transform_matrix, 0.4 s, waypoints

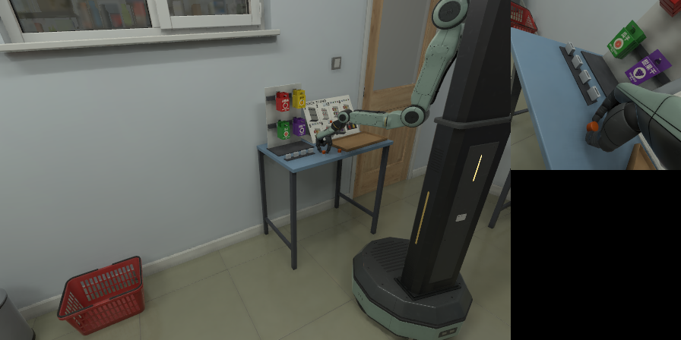R 512 293 20, 9 -10 -99, 73 68 0, 10, tips 19 36 149, 20 77 151, 7 53 89, -13 48 80. Base. Camera -875 985 622, 89 -16 -43, -21 -98 -8
matrix: -0.677 0.730 0.093 0.512 0.723 0.683 -0.101 0.293 -0.138 -0.001 -0.990 0.020; gripper: 0.010; thumb: 0.019 0.036 0.149; index: 0.020 0.077 0.151; middle: 0.007 0.053 0.089; ring: -0.013 0.048 0.080
base: 0.000 0.000 0.000

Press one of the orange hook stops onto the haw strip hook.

matrix: -0.685 0.722 0.092 0.511 0.717 0.691 -0.091 0.294 -0.129 0.003 -0.992 0.020; gripper: 0.000; thumb: 0.020 0.043 0.147; index: 0.022 0.068 0.149; middle: 0.007 0.053 0.088; ring: -0.013 0.048 0.079
